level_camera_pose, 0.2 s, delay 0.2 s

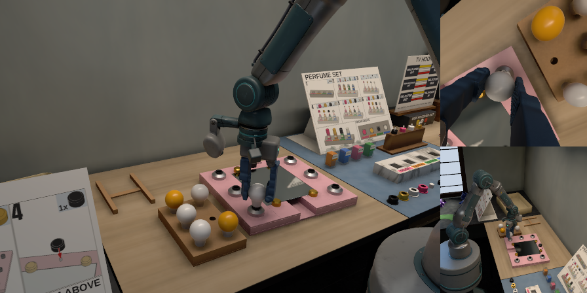R 85 436 741, 0 100 -1, -95 1 31, 41. Base. Camera 514, 1 39 92, 100 -4 0
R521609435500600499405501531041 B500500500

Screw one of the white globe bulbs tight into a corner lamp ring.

R525609439500600499474501597031
